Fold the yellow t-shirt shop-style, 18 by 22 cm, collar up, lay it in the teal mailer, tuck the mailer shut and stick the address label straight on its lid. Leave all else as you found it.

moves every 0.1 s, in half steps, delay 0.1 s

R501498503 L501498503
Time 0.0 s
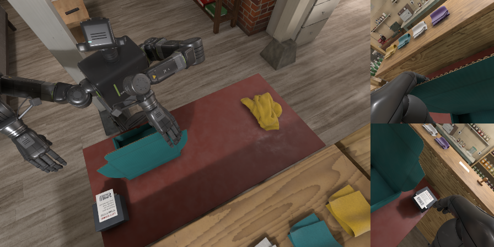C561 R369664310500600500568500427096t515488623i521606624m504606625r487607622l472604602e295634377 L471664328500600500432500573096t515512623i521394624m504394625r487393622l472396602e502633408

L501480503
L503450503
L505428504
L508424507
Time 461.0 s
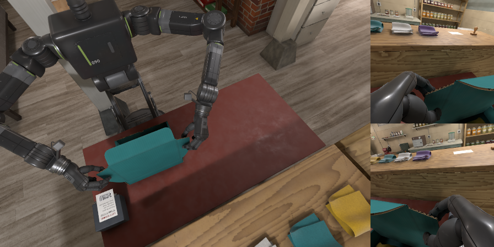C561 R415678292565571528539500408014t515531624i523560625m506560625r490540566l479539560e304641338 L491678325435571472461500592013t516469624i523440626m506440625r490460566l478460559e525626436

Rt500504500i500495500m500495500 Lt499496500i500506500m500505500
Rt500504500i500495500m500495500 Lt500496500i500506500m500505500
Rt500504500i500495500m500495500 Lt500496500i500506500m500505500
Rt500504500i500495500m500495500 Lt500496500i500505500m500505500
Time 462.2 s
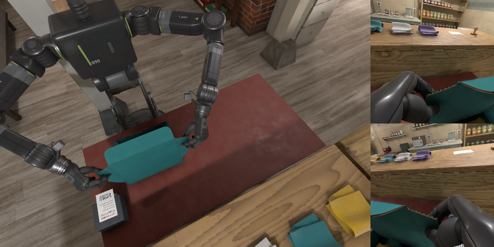C561 R415678292565571528539500408000t516539623i526550624m505551624r490540562l479540556e304641338 L491678325435571472461500592000t515461624i524450626m505449625r490460562l479460556e525626436

Rt503531484r500500497l500500498 Lr500500497l500500498
hold
Rr500501497l500500498 Lm500515491r500499497l500499498
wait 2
R499498504500508500500t503531484r500501499l500501498 L499498504500492500500r500499498l500499498
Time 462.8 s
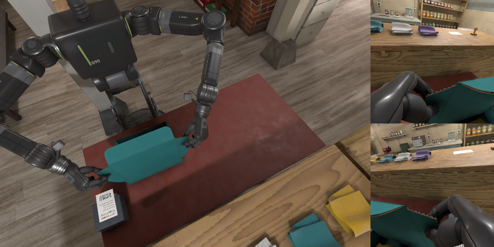C561 R415678292565571528539500408000t516539623i527550624m507551624r490541558l479540553e304641338 L491678325435571472461500592000t515461624i523450626m506449625r490459558l478459553e525626436

R498498508500516500500 L498498508500482500500
R494498511500520500500 L496498511500478500500e496450499
R496500513500522500500i493486493r499501499 L494500513502478501500r499499499e497466501
R496500511500524500500 L492500512502478501500
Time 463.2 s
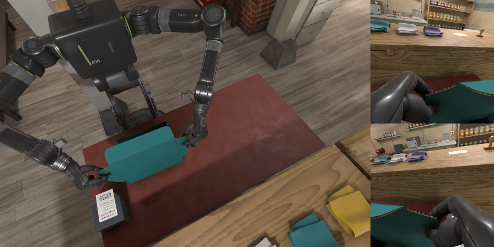C561 R415678293567571522531500405000t516539623i526549624m507551624r490542557l478541551e303641339 L491678325438571467453500588000t515461624i523450625m506449625r490458556l478459551e525620436

R498498514500528500500e497508503 L490500511502472501500
R499498515500530500500 L490500511500468500500
R499498516500532500500 L490500511498466499500
R501498517500532500500 L488500511498468499500
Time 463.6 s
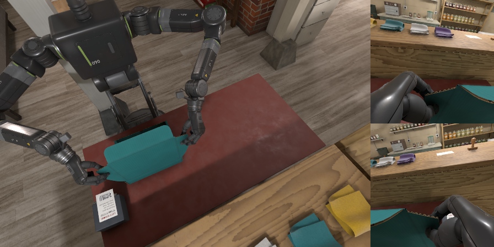C561 R414678295570571508512500401000t514539623i522550624m507553625r490542556l478541551e302644340 L490678327446571456436500577000t514461624i523451625m506447625r490458556l478458551e526626440

R503498518500532500500 L486500510500468500500
R505498518500532500500t507529485m497482489r500501499 L484500510500468500500t506469484m499518489r500499500
R506500519500530500500 L482500509499470502500
R510500520500530500500 L480500508499470502500t507469484m499520488e495506475
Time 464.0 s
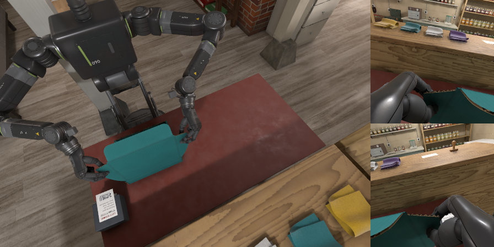C561 R414678296570571493490500400000t513540623i521550624m507554625r490543556l478541551e306648339 L489678329457571444421501562000t513460623i523451625m506446626r490457556l478458551e526631439

R512498521501528498500m497480488 L479500506501472503500e490506465
R514498521503528499500 L475500505500472500500e490508461
R516498522503526499500t509528486m497478487 L474500502500474500500t509470485m499522487e488512458
R517500520502522501500 L472500501499478502500e488508458
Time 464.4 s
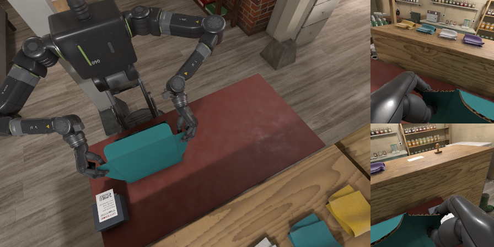C561 R414678298567571479470500404000t512541622i521550624m508555626r490543556l478541551e312651337 L488678330469571437411501545000t511459623i523451625m505445626r490457556l478458551e524632434

R515500518500512500500t511526487m497477486 L477500499501488503500
L480500498
Rt512525488m497475485
R515500511503496499500 Lt511472486m498523486
